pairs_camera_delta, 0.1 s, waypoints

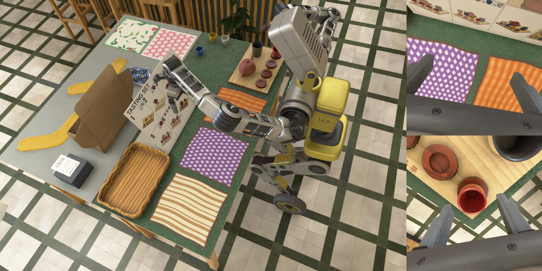R 397 -492 1536, 9 51 85, -49 -72 49, 62. L -94 -152 1239, 10 52 85, 40 -80 44, 110. Base. Camera 1186, -10 -52 -85

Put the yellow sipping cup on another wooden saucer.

R: position x=-13 y=-14 z=-12 rotation rx=-0.1 ry=+0.3 rz=-0.1 | L: position x=+0 y=+0 z=+0 | base forward=+0 left=+0 turn_left=+0.0
